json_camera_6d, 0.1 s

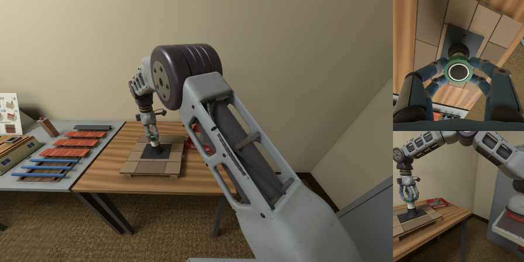R -234 22 704, 1 80 60, 34 56 -75, 39, tips 19 -27 145, 18 28 146, -18 27 145, -18 -27 145. Base. Camera 1406, 0 -80 -60
{"arm": {"position": [-0.234, 0.022, 0.704], "rotation": [0.940, -0.209, 0.270, 0.341, 0.562, -0.753], "gripper": 0.039, "thumb": [0.019, -0.027, 0.145], "index": [0.018, 0.028, 0.146], "middle": [-0.018, 0.027, 0.145], "ring": [-0.018, -0.027, 0.145]}, "base": [0.000, 0.000, 0.000]}

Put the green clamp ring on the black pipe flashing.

{"arm": {"position": [-0.234, 0.043, 0.719], "rotation": [0.940, -0.208, 0.270, 0.341, 0.564, -0.753], "gripper": 0.024, "thumb": [0.019, 0.004, 0.132], "index": [0.018, -0.016, 0.123], "middle": [-0.018, -0.015, 0.124], "ring": [-0.018, 0.016, 0.124]}, "base": [0.000, 0.000, 0.000]}
